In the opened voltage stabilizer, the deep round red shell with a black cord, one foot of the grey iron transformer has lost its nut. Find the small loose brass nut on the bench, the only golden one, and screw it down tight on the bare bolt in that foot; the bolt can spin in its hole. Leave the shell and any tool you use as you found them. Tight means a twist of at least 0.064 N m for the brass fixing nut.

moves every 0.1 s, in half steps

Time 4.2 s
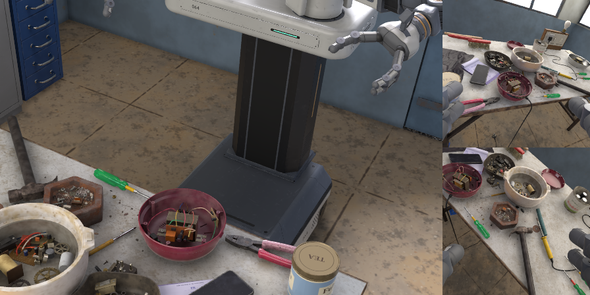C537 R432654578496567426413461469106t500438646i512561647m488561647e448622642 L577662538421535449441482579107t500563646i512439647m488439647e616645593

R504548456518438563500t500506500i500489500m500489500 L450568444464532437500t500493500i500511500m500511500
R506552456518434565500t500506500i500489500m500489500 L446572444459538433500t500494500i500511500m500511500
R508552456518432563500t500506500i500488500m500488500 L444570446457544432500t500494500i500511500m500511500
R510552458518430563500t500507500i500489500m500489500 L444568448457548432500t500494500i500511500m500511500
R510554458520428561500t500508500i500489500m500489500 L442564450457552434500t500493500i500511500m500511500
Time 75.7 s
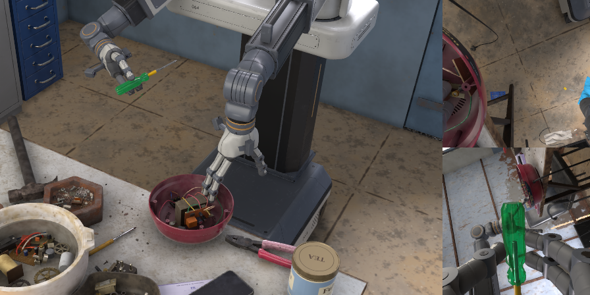C537 R456713598550502413517598512016t500483645i512515646m488515646e444700665 L522728525502600501581498559126t500575645i512426646m488426647e530667548

R501478460451504588500
R500476456451504588500
R502474450453502588500
R506470444453504588500
R511464432455504588500
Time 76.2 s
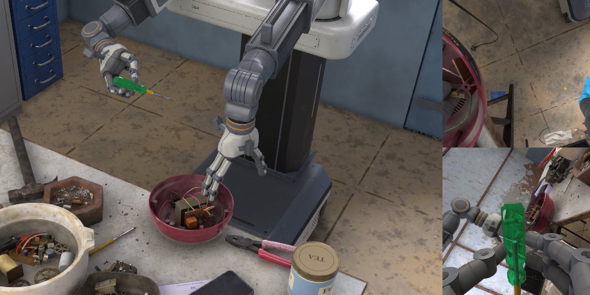C537 R457707585545503411445579474016t500483645i512515646m488515646e446696656 L522728525502600501581498559126t500575645i512426646m488426647e530667548

R517458421457506586500
R525454413463506573500
R531452411470506561500
R537454409478506547500 L504496498500504500500
R541456410481504539500 L506496494500506500500
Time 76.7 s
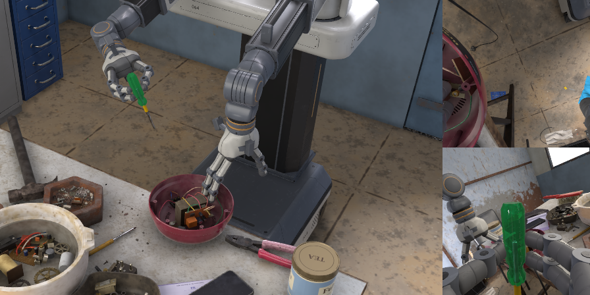C537 R464696562540503408412530463016t500483645i512515646m488515646e453688640 L522728524502600501582498558126t500575645i512426646m488426647e530667548

R547458410483504533500 L510498488500510500500
R549458412485504529500 L511498482500512500500
R555462412487504523500 L513498479500514500500
R557466414489502520500 L511496480500514500500
R561474414491502516500 L509496486500510500500
